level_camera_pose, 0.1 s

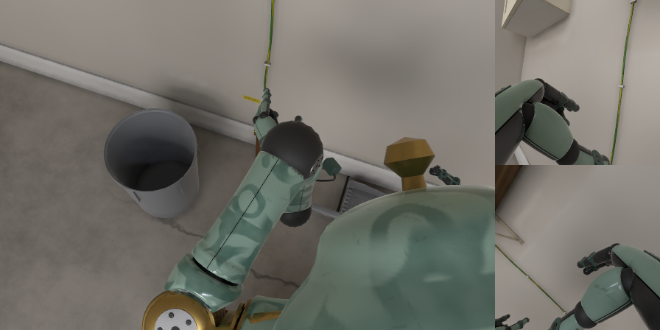R 289 692 264, -84 -4 55, 55 -5 84, 81, tips 13 -10 103, 18 89 104, 3 90 105. L 61 703 440, 30 37 88, 76 46 -46, 45, tips 13 0 105, 13 -77 107, 5 -37 62. Camera 1306, 0 91 42, 100 0 0
R572673316416496555555495584081t500500500i500500500m500500500 L515676360530537588576546454045t500500500i500500500m500500500

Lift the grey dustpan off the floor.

L520682360535545582565551444041t500496500i500497499
